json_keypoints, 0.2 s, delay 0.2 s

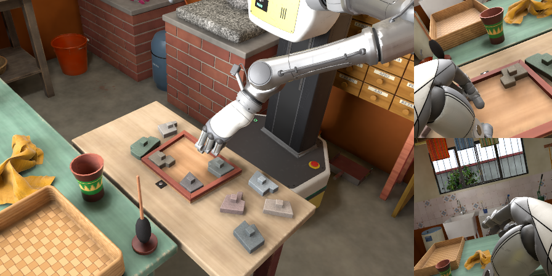R 512 -101 1010, 42 75 -51, 89 -23 39, 104, tips 9 -10 133, 25 112 135, 7 113 135, -11 113 131. L 584 298 742, 3 -29 -96, -98 -19 3, 13, tips 16 -30 122, 18 -71 123, 6 -46 80, -11 -43 71. Camera 1040 878 1365, -47 -62 -63, -81 58 4
{"right": {"points": [461.5, -190.6, 1071.5, 456.3, -86.4, 985.8, 566.8, -115.0, 1033.6], "thumb": [8.8, -10.0, 133.1], "index": [24.9, 112.2, 134.9], "middle": [6.5, 112.7, 135.3], "ring": [-11.4, 113.1, 131.3]}, "left": {"points": [580.3, 333.1, 856.8, 568.3, 294.6, 742.6, 600.2, 300.9, 741.8], "thumb": [16.3, -30.1, 122.2], "index": [18.2, -71.3, 123.5], "middle": [6.3, -46.5, 79.7], "ring": [-10.8, -43.1, 70.8]}}

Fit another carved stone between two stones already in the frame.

{"right": {"points": [462.1, -190.9, 1071.1, 456.9, -86.7, 985.5, 567.3, -115.3, 1033.3]}, "left": {"points": [592.4, 238.4, 857.4, 577.9, 191.3, 746.7, 610.9, 193.8, 746.3], "thumb": [16.2, -29.9, 122.3], "index": [18.1, -71.8, 123.3], "middle": [6.3, -46.6, 80.3], "ring": [-10.8, -43.0, 70.5]}}
